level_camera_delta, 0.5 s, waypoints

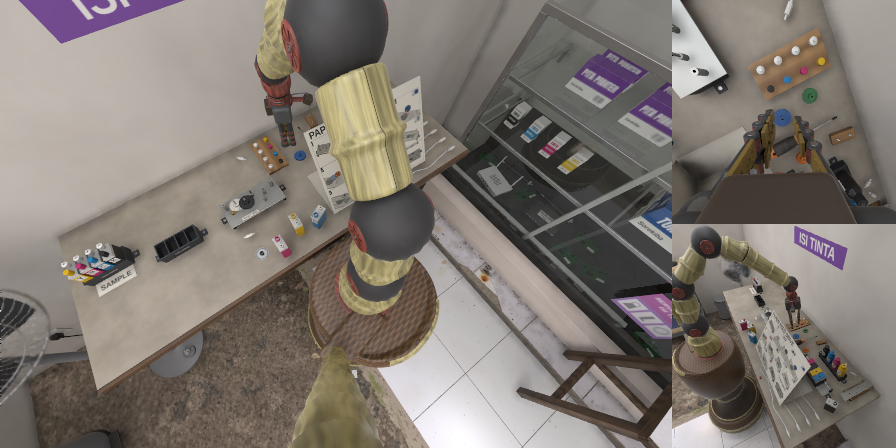R -176 680 623, -6 99 10, -16 -11 98, 30. Base. Camera 1650, -1 92 39, 100 1 0

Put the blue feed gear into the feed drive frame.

R525565511489495492500 B500500500
